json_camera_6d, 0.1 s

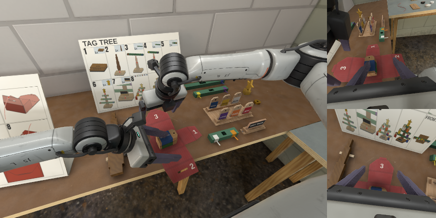R -21 18 549, -17 41 90, 91 -28 30, 120. L 22 124 468, 67 27 69, 41 64 -65, 86. Base. Camera 1246, 0 -73 -68
{"right": {"position": [-0.021, 0.018, 0.549], "rotation": [-0.376, -0.866, 0.330, 0.911, -0.282, 0.300], "gripper": 0.120}, "left": {"position": [0.022, 0.124, 0.468], "rotation": [0.615, -0.720, -0.323, 0.410, 0.641, -0.649], "gripper": 0.086}, "base": [0.000, 0.000, 0.000]}

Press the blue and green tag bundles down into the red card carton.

{"right": {"position": [-0.022, 0.015, 0.551], "rotation": [-0.351, -0.870, 0.346, 0.924, -0.260, 0.282], "gripper": 0.080}, "left": {"position": [0.021, 0.132, 0.473], "rotation": [0.620, -0.727, -0.295, 0.412, 0.621, -0.667], "gripper": 0.086}, "base": [0.000, 0.000, 0.000]}
